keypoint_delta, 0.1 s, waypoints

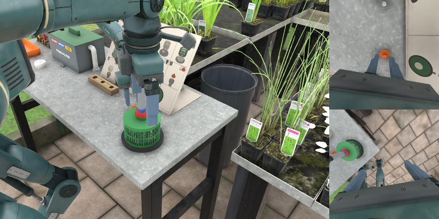R -35 332 486, 0 100 0, 32 0 -95, 110. L -102 586 866, 0 100 0, 91 0 41, 30. Base. Camera 1409, 1 58 81, 100 -2 0

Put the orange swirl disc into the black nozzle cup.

R500500500 L501509500499500500499500500 B500500500
